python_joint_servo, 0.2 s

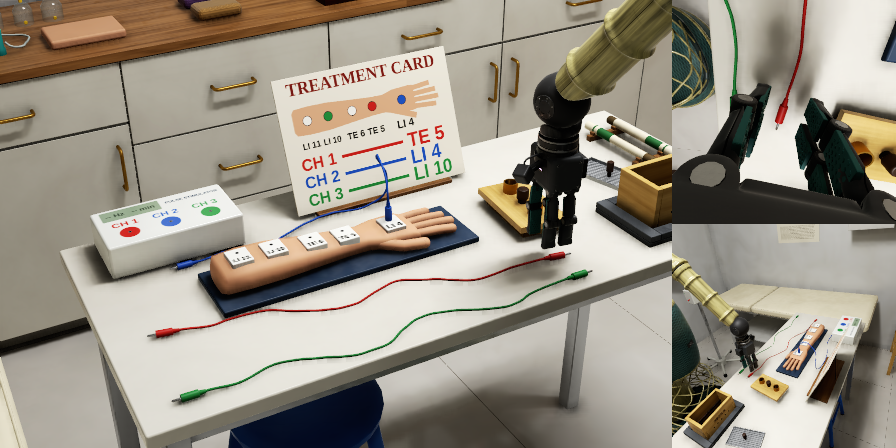R joints 156 -9 -3 119 16 -38 113, 631 -192 65, 0 0 -100, 83 -56 0, 39. Torso joints 446. Camera 24 1071 885, 56 -66 -51, -78 -63 -3
arm.servo_j([2.731, -0.164, -0.049, 2.080, 0.278, -0.670, 1.968])
arm.gripper.move(0.039)
torso.move(0.446)

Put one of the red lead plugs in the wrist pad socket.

arm.servo_j([2.720, -0.161, -0.050, 2.082, 0.279, -0.658, 1.965])
arm.gripper.move(0.034)
